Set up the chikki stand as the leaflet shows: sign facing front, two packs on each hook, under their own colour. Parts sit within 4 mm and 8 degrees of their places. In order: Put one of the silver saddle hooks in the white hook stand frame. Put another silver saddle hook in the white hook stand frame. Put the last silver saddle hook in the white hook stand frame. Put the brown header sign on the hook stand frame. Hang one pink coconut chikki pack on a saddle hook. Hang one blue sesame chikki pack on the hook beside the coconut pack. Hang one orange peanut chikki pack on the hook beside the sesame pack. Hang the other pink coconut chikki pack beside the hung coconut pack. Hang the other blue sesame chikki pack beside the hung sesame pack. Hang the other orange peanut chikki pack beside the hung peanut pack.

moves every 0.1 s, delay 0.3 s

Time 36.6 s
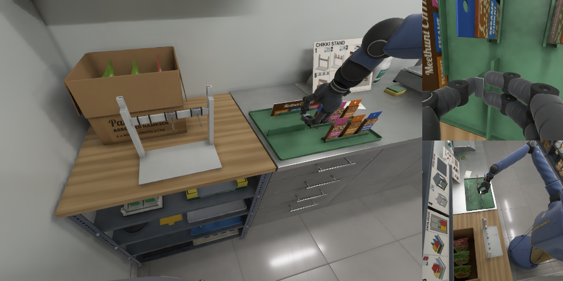C545 R604615402492595531523532408009t500467677i515499670m485498670e663500286

R474489489
R462484485e490487505
R454482482
R449480480
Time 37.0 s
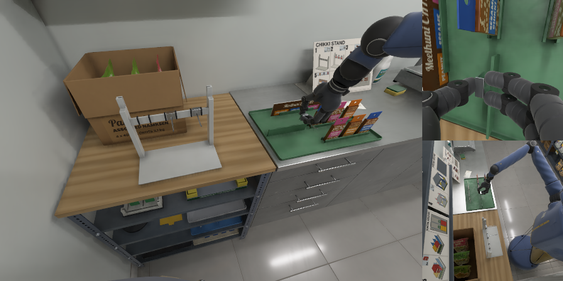C545 R599613400492595531522532408009t500467677i515499670m485498670e662499286

R449480479
R450480479499499500500e483484510
R450480479e480482511
R449480480e478482512
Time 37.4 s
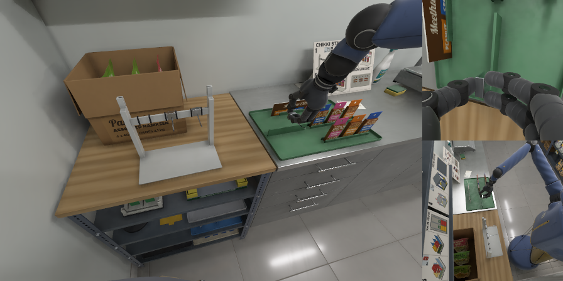C545 R580605392493595532523533408009t500467677i515499670m485498670e656492289

R449480480e477483512
R449479480e476483512
R450479480e475483512
R449480481e473483512
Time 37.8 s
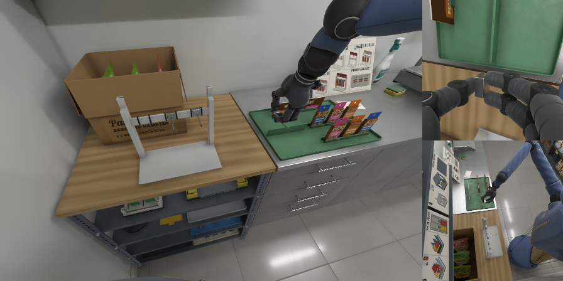C545 R558597384493595531523532408009t500467677i515499670m485498670e646483294

R449479481e471482512
R449478481e469482511
R450479481e468482511
R449479482e467483510
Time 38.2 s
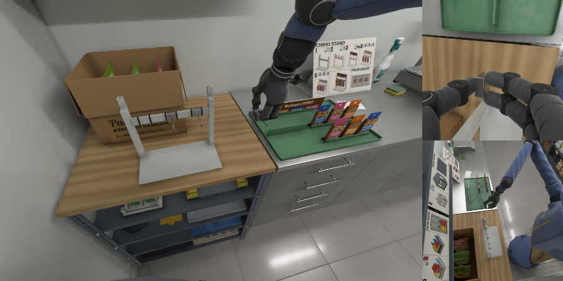C545 R537589376493595531523532408009t500467677i515499670m485498670e633474299

R448478484e464483510
R447481486e462485511
R446483488e459487512
R445487490e458490513
